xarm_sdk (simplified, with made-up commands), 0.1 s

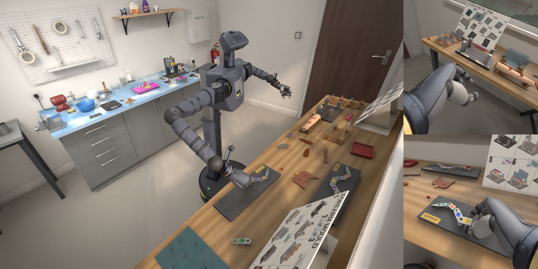R 384 -498 42, 15 57 -81, 97 -25 0, 8, tips 15 31 124, 16 64 125, 7 45 63, -10 43 56, -22 42 51. L 359 459 101, 39 -69 -61, -86 -50 1, 15, tips 15 -26 124, 15 -68 126, 7 -43 74, -10 -40 66, -21 -39 60. Base. Camera 601 -1178 824, -47 68 -56, 85 52 -9
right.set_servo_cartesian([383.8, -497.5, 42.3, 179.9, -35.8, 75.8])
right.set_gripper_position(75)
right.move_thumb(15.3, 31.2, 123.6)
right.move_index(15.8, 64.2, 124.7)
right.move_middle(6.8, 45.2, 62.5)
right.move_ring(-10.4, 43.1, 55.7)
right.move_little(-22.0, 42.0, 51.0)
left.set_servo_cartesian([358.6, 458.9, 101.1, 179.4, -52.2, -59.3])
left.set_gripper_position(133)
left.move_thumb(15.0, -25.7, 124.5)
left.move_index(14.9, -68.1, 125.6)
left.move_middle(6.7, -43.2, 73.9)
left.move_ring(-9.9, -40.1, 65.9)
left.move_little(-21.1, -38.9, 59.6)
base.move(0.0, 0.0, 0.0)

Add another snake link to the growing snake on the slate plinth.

right.set_servo_cartesian([383.8, -497.5, 37.8, 179.9, -35.7, 75.9])
right.set_gripper_position(0)
right.move_thumb(16.5, 42.7, 120.4)
right.move_index(16.8, 53.2, 121.5)
right.move_middle(6.8, 44.4, 62.7)
right.move_ring(-10.7, 43.4, 55.5)
right.move_little(-21.6, 42.0, 50.9)
left.set_servo_cartesian([358.6, 459.0, 101.0, 179.4, -52.2, -59.3])
left.set_gripper_position(135)
left.move_thumb(14.9, -25.8, 124.5)
left.move_index(14.8, -68.3, 125.6)
left.move_middle(6.6, -43.5, 73.4)
left.move_little(-21.5, -39.0, 59.1)
